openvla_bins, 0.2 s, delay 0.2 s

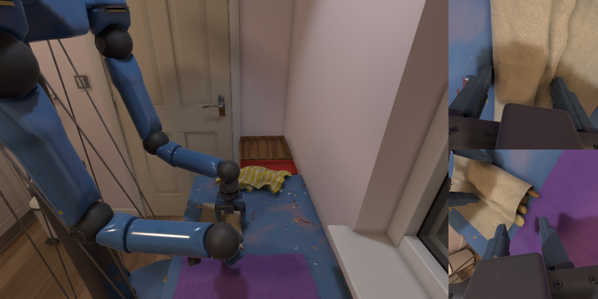R 14 298 709, 8 44 89, 56 72 -41, 41. L 25 268 880, 4 87 48, -99 -2 12, 79. Base. Camera 1504, -5 -87 -48

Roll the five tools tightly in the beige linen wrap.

128 132 130 145 134 149 95 127 133 119 128 128 128 216 128 128 128
